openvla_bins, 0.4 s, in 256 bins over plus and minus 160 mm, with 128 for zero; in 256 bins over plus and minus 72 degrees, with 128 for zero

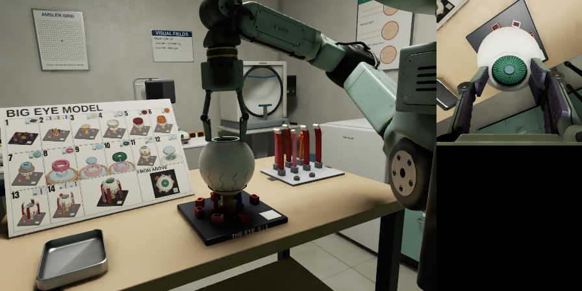R 15 -27 587, 5 98 20, 99 -3 -10, 61. Base. Camera 282, -4 -98 -20

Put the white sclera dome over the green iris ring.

128 129 128 128 128 128 162 128 128 128
